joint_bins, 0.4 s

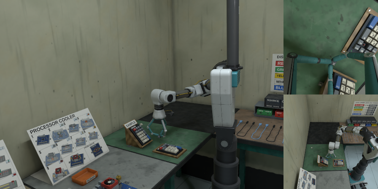R joints 45 55 -65 128 62 -94 -11, 440 -219 24, 0 0 -100, 22 98 0, 10, tips 0 -4 167, 13 6 168, -13 6 168. Torso joints 386. Base. Camera -156 1266 724, 42 -88 -24, -91 -42 -6

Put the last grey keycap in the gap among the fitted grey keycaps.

121 115 117 156 114 113 160 0 128 128 128 128 128 128 128 128 128 128 128 128 128
